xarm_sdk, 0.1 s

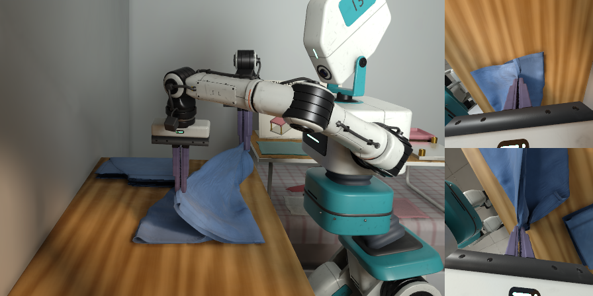R 297 -198 940, -2 9 -100, 76 -65 -8, 4. L 515 145 915, -3 -21 -98, 99 -16 0, 3. Base. Camera 607 1384 1288, -15 -96 -22, -99 14 4
right.set_servo_cartesian([296.6, -198.4, 939.6, -175.7, -3.0, 49.2])
right.set_gripper_position(30)
left.set_servo_cartesian([514.8, 145.3, 915.3, 179.8, 12.2, 80.5])
left.set_gripper_position(20)
base.move(0.0, 0.0, 0.0)

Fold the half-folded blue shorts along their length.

right.set_servo_cartesian([309.1, -224.7, 946.3, -174.6, -4.9, 56.6])
right.set_gripper_position(0)
left.set_servo_cartesian([513.7, 141.3, 931.9, 179.8, 12.0, 79.0])
left.set_gripper_position(39)
base.move(0.0, -0.1, 0.0)
